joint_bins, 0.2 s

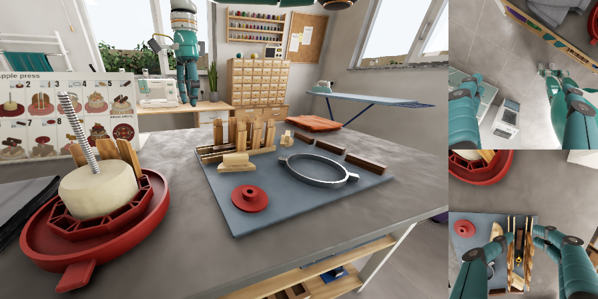R joints 88 60 -66 76 91 -94 50, 560 -284 1016, 4 -1 -100, 96 -26 4, 30, tips 0 -24 146, 12 23 146, -12 23 146. L joints 98 112 -58 120 -58 108 -52, 276 392 1181, 0 0 -100, 0 -100 0, 126, tips 0 75 145, 12 -74 147, -12 -74 147. Torso joints 483. Base. Head -42 26. Camera 176 -62 1070, 67 -61 -44, -67 -74 0

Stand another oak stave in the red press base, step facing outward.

117 143 129 125 127 137 122 60 128 128 128 128 128 128 128 128 128 128 127 128 128 128 128 128 255 128 128 128 128 128 128 128 128 128 128 128 128 128 128 128
